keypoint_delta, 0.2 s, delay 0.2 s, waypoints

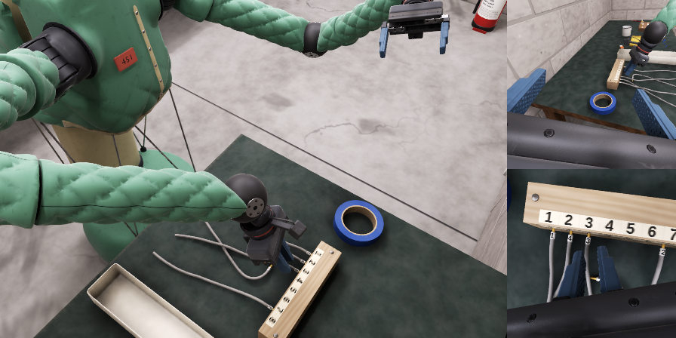R 78 822 417, 43 89 -15, -26 -4 -96, 17. L 348 557 788, -25 18 -95, -90 31 29, 110. Camera 875, 1 78 63, 100 -1 0

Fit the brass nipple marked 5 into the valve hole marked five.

R493499485482506533505504520 L500500501
